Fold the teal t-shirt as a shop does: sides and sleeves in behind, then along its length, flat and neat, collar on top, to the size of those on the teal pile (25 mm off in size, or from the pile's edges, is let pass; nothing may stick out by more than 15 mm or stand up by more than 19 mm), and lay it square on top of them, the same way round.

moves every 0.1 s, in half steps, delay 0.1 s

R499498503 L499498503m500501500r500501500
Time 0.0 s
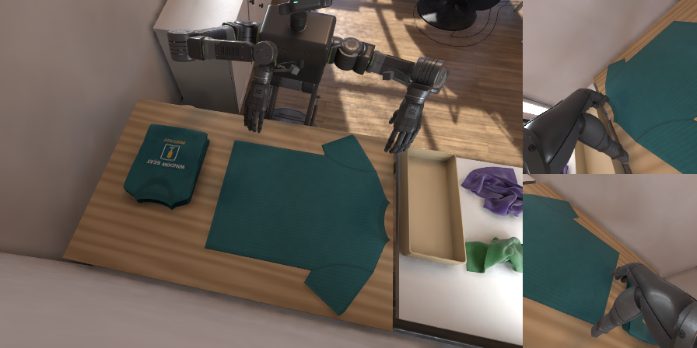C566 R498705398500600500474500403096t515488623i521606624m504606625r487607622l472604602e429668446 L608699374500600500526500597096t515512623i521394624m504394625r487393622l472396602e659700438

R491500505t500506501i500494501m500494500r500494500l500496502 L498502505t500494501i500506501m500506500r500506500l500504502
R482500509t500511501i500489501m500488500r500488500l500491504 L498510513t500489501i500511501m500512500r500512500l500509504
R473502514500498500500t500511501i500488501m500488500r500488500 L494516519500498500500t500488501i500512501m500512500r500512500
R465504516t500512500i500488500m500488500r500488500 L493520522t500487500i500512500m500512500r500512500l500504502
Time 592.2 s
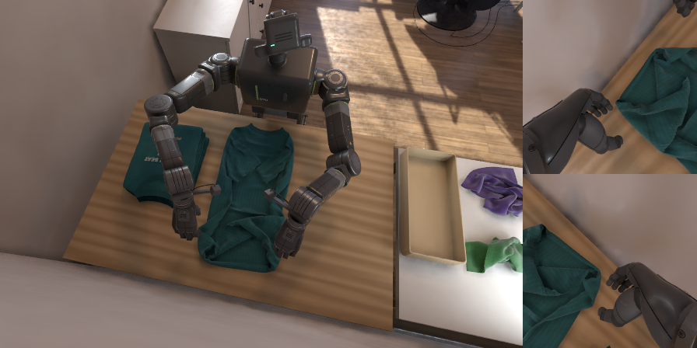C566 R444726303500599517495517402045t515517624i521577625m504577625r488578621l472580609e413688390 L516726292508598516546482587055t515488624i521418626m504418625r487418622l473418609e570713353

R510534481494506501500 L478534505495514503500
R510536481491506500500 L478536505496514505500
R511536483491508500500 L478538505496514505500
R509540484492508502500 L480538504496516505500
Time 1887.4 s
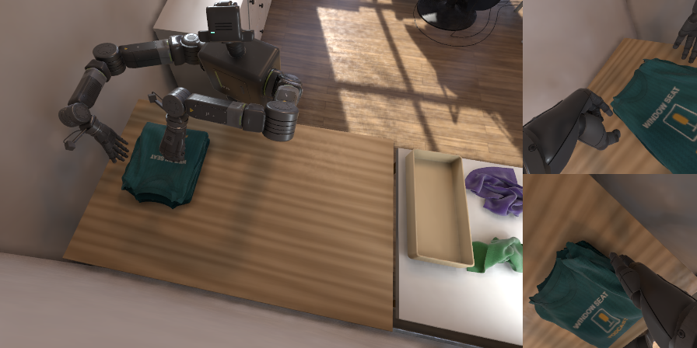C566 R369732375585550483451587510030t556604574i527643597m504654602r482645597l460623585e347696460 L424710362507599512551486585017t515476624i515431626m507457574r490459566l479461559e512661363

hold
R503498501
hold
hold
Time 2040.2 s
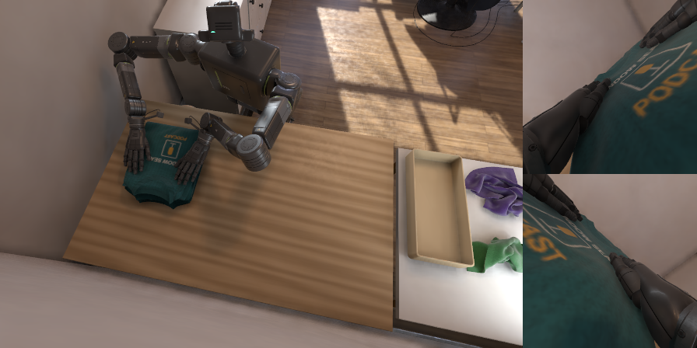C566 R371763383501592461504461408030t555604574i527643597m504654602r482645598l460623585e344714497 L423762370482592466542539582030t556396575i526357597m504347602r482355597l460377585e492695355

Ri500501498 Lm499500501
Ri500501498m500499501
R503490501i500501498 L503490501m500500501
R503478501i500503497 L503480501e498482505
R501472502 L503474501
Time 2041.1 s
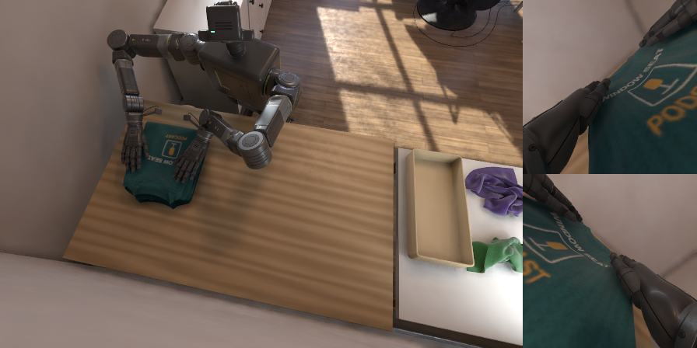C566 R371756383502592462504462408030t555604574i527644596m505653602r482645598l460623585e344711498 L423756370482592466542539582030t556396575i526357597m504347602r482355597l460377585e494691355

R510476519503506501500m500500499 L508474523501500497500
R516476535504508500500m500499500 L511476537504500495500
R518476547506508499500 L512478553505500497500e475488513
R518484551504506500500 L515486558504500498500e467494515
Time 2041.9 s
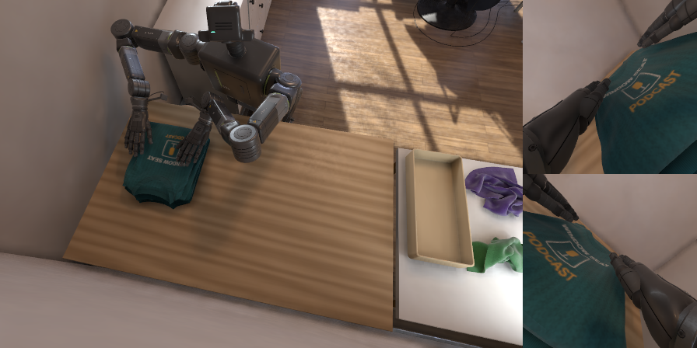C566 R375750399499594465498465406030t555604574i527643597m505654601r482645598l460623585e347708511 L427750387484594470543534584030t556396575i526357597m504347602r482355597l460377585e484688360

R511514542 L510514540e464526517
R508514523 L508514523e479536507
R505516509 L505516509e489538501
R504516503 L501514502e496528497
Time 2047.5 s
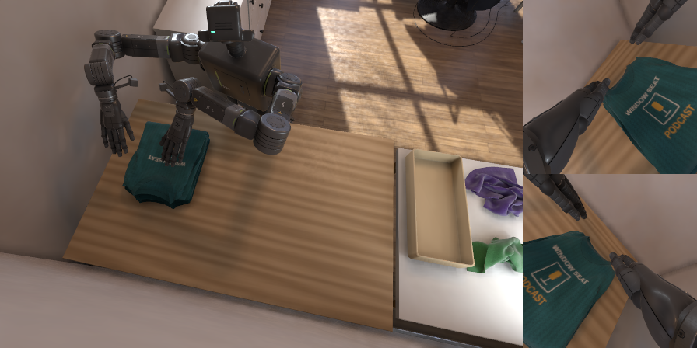C566 R371716388500600507507507400030t555604574i526643597m504654602r483642601l460623585e344694477 L425716376504600506551493586030t555396575i526357597m504347602r482355597l460377585e506671358

R493480474508498502500 L499480473507502496500
R494482476507500501500 L499482476506500499500
R499486485 L501488484504500500500e503498501
R502494495e503492494 Le504494503
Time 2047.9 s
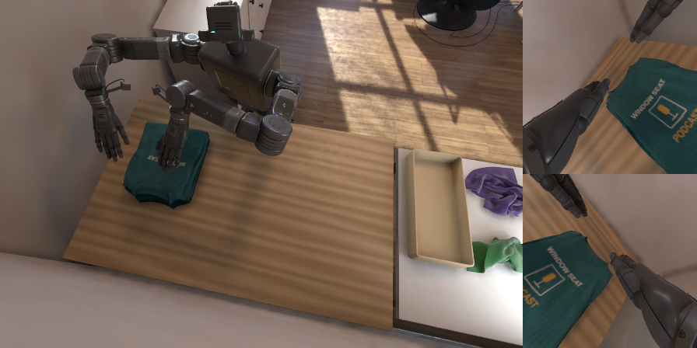C566 R369712382499599514508514401030t555604574i526643597m504654602r483642601l460623585e346690468 L424712370507599511551487585030t555396575i526357597m504347602r482355597l460377585e508672357

hold
hold
R503498501
hold
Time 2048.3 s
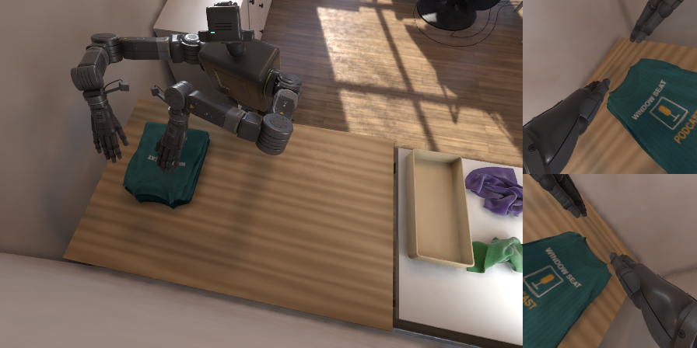C566 R369711382499599514508514401030t555604574i526643597m504654602r483642601l460623585e346689468 L424711370507599512551486585030t555396575i526357597m504347602r482355597l460377585e508671358

R503500501
R505510504496500500500
R506518508491502500500
R508524511489504501500
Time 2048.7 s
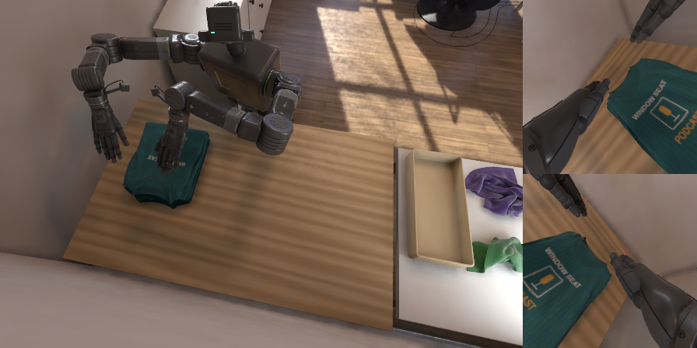C566 R369713382499599512507512401030t555604574i526643597m504654602r483642601l460623585e345691470 L424711369507599512551486585030t555396575i526357597m504347602r482355597l460377585e508671358

R507528512489504501500
R507534512487504500500
R509536513484504499500
R510538515484506499500
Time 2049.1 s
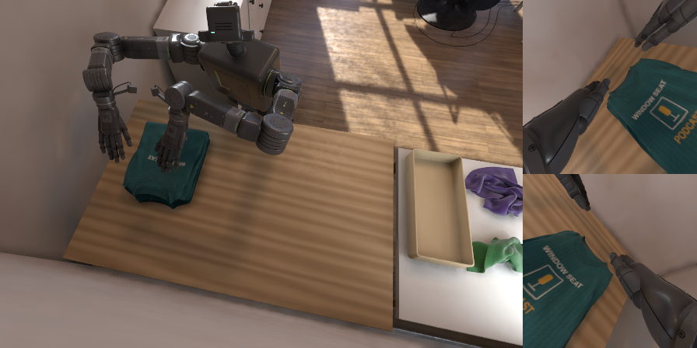C566 R370719384499600504505504400030t555604574i526643597m504654602r483642601l460623585e344695476 L424711369507599512551486585030t555396575i526357597m504347602r482355597l460377585e508671358

R510540515484506499500
R510544515484506499500
R508544516482506500500
R508544516482506500500
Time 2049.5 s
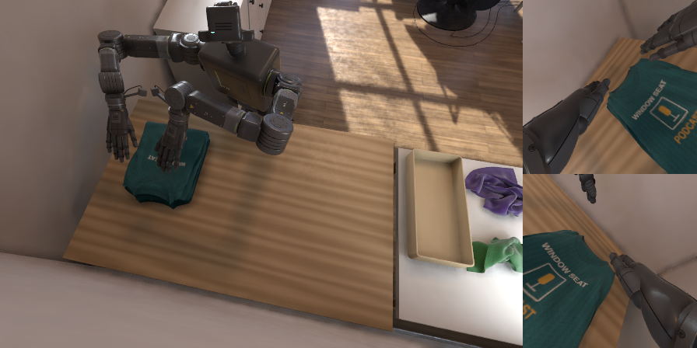C566 R371728386499600491500492400030t555604574i526643597m504654602r483642601l460623585e343701485 L424711369507599512551486585030t555396575i526357597m504347602r482355597l460377585e508671358

R510544515482506500500
R510544515484504499500
R510542515484504499500
R508538516485506501500
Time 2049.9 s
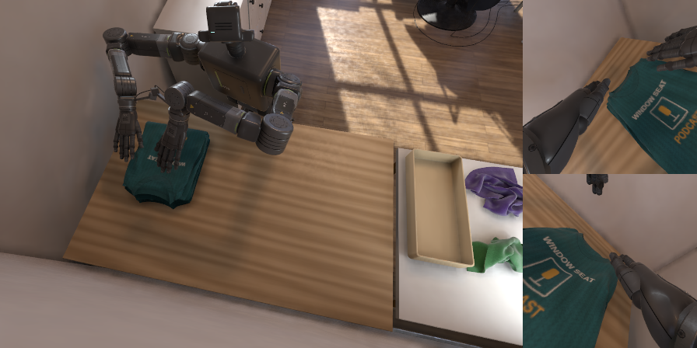C566 R373738389498598478496478402030t555604574i526643597m504654602r483642601l460623585e344706495 L424711369507599512551486585030t555396575i526357597m504347602r482355597l460377585e508671358

R509536513485506501500
R508534511487504500500
R507530510488504499500
R506524511491504500500
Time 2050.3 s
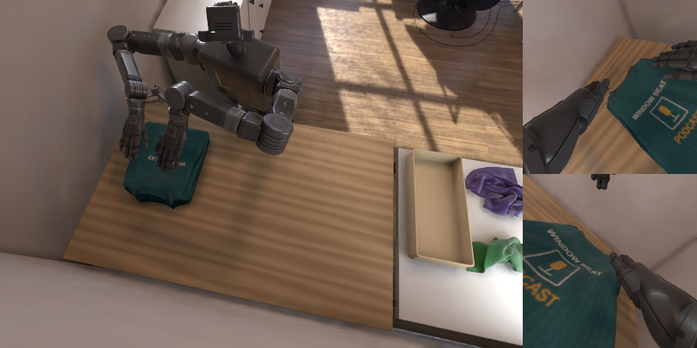C566 R374746391497595468493468406030t555604574i526643597m504654602r483642601l460623585e345709502 L424711369507599512551486585030t555396575i526357597m504347602r482355597l460377585e508671357

R505518509494502501500
hold
R503500501
hold
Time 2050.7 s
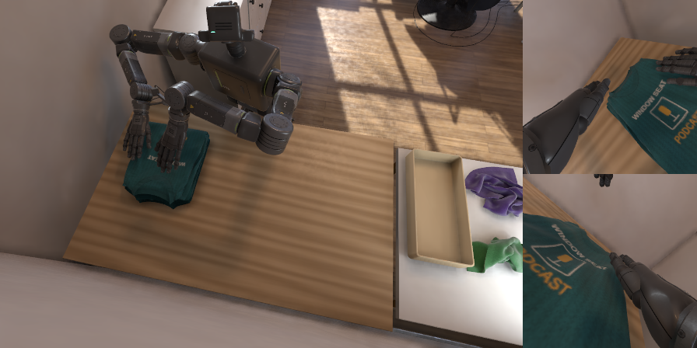C566 R375751393496593463491463408030t555604574i526643597m504654602r483642601l460623585e346711504 L424711369507599512551486585030t555396575i526357597m504347602r482355597l460377585e508671357

hold
R503502501
R503506501
R503510501r500499500
R502512499r500503496
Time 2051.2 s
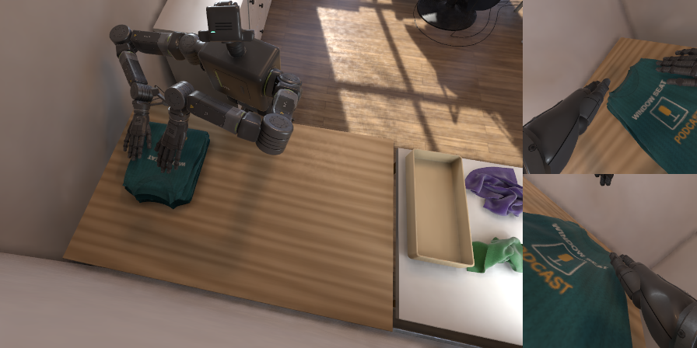C566 R375752392496593463491463407030t555604574i526643597m504654602r483642601l460623585e345711504 L424711369507599512551486585030t555396575i526357597m504347602r482355597l460377585e508671358

R500512500
R501514502
R501516502
R501516502e500500500
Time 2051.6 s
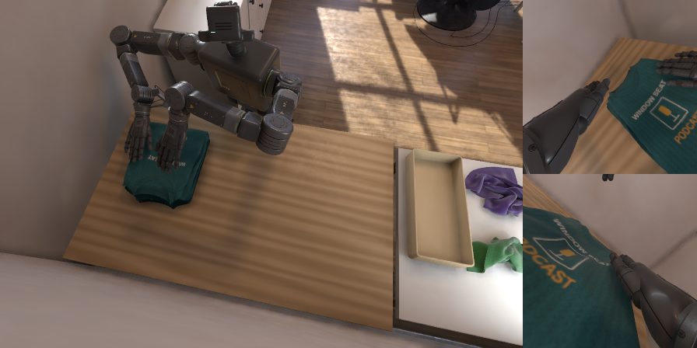C566 R375755392496593463491463407030t555604574i526643597m504654602r483642602l460623585e346712504 L424711369507599512551486585030t555396575i526357597m504347602r482355597l460377585e508671358

R501514502e500498500
R500514500
R500516500
R498516501
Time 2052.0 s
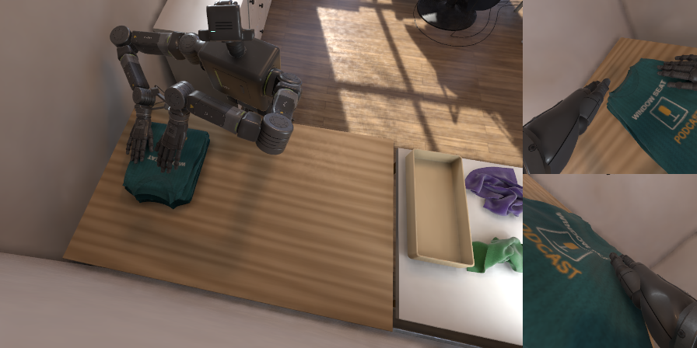C566 R374759393496593463491463407030t555604574i526643597m504654602r483642601l460623585e346712504 L424711370507599512551486585030t555396575i526357597m504347602r482355597l460377585e508671358

R496514502
R496510502
R495506503r500499500
R495504503r499503496
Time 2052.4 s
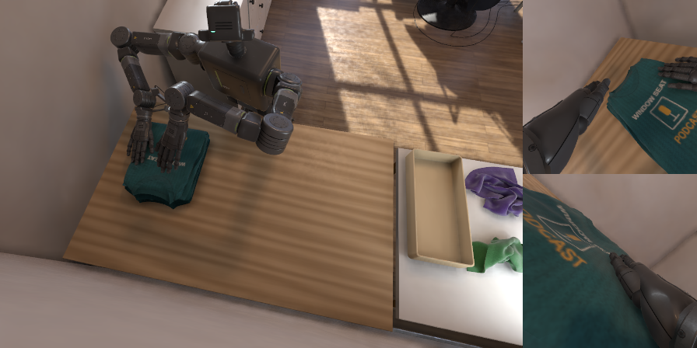C566 R373762393496593463491463408030t555604574i526644596m504654602r483642601l460623585e346713504 L424711369507599512551486585030t555396575i526357597m504347602r482355597l460377585e508671358

hold
Rm500500499r499505494
Rm500500499
Rr500503496
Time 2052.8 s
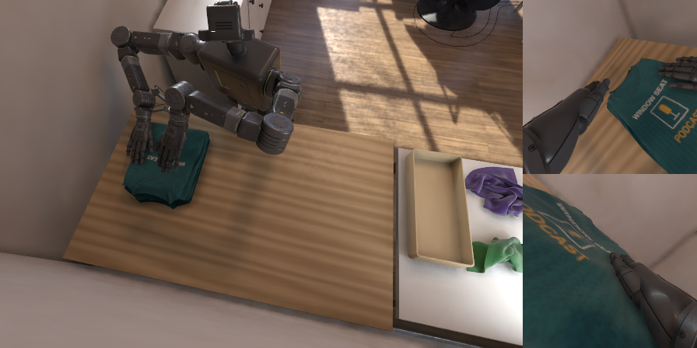C566 R372763393496593463491463408030t555604574i527644596m505654602r483642601l460623585e346713505 L424711369507599512551486585030t555396575i526357597m504347602r482355597l460377585e508671358

Ri500499501m500500499r500499500
Rm499500498
Rm499500498r500503496
R501500502500500500500m499500497r499505494
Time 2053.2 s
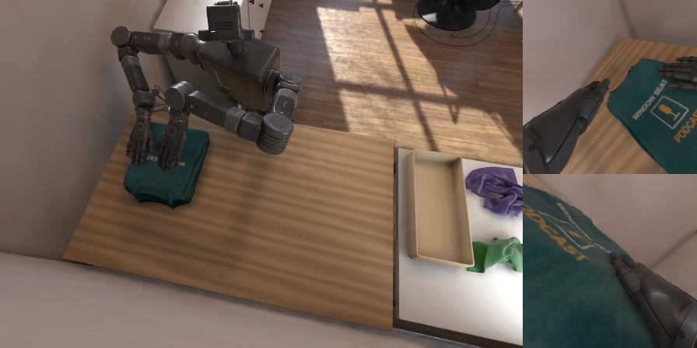C566 R372762393496593463491463408029t555604574i527643597m505652604r483640603l460623585e346713505 L424711369507599512551486585030t555396575i526357597m504347602r482355597l460377585e508671358

Rm499501495r499505493
Rm499504491
Ri500500501m500504493r500499500
Rm500504497
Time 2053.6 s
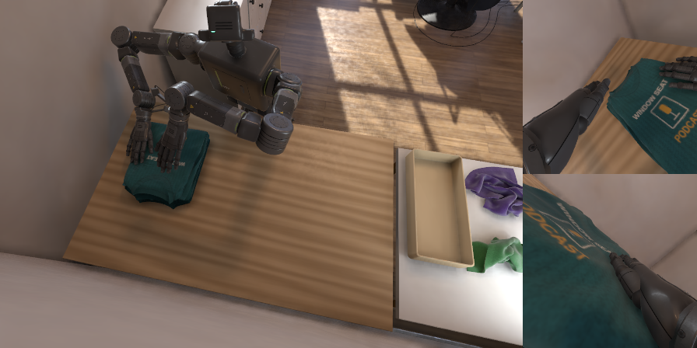C566 R372763393496593463492463408030t555604574i527643597m504653599r482643600l460623585e346713505 L424711369507599512551486585030t555396575i526357597m504347602r482355597l460377585e508671358

Rm500498505r500499500
R503496501i501500500r500505494
R503488501t500500499i500501499r500506492
R503480501i500501498m500499502r500506491
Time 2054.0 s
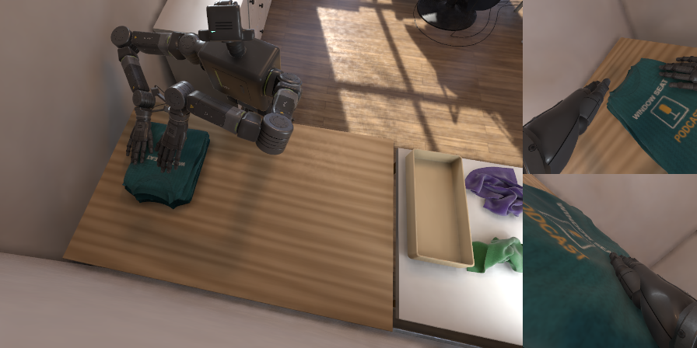C566 R372763393496593463491463408031t555604574i527644597m504655600r483640603l460623585e346713505 L424711369507599512551486585030t555396575i526357597m504347602r482355597l460377585e508671358

R503474501t499501500r500504495
R503470501r500499500
R502466499t500500501i500501498
R502464499
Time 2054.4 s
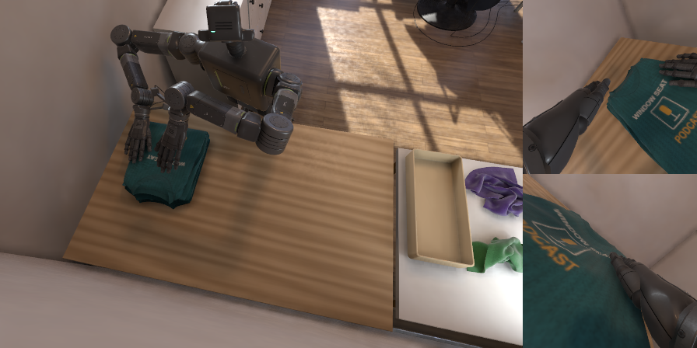C566 R372758393496593463491463408029t555604574i527642599m504654601r483643601l460623585e346712506 L424711369507599512551486585030t555396575i526357597m504347602r482355597l460377585e508671358

R503462501t501499500r499505494
R503462501i500502497
R502458499504498500500
R503456496512496501500r500503496
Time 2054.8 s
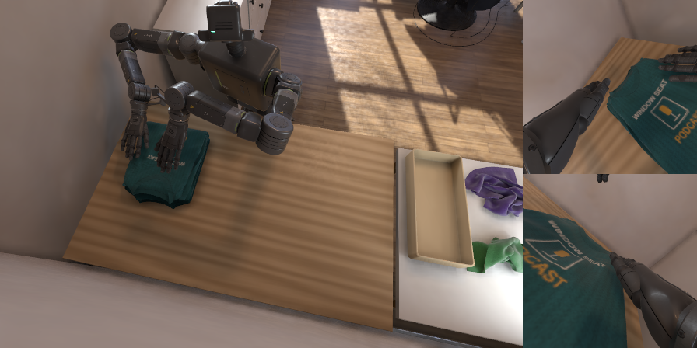C566 R372751393496593463491463408029t556604574i527641600m504654601r483642601l460623585e346710506 L424711369507599512551486585030t555396575i526357597m504347602r482355597l460377585e508671358

R502456495516496501500t500501500r500499500
R501456493516496501500
R501454493516494501500r500503496e493478470
R500452491516494501500
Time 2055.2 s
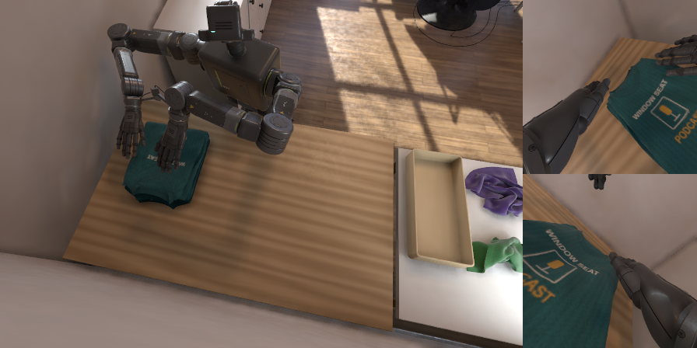C566 R372742392497596473494472404029t556604574i526641600m504654601r483640604l460623585e345707502 L424711369507599512551486585030t555396575i526357597m504347602r482355597l460377585e508671358

R501452488516494501500
R500454487518494500500
R498456488518496500500
R497454486516496501500
